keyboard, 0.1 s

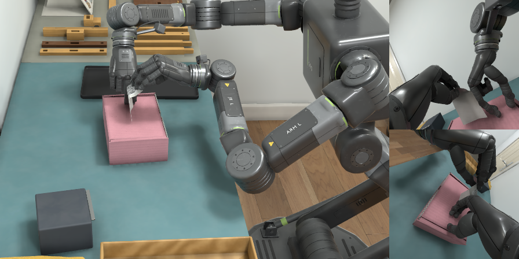R -137 855 1455, -3 100 -1, 16 0 -99, 21, tips 15 29 124, 24 64 126, 6 65 125, -10 40 66, -21 39 60. L -110 768 1383, -84 53 -16, 52 85 10, 0, tips 15 -41 124, 22 -51 126, 4 -52 125, -12 -49 121, -27 -49 109. Base. Camera 1722, 3 55 84, 100 -5 0

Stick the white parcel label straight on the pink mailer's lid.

-
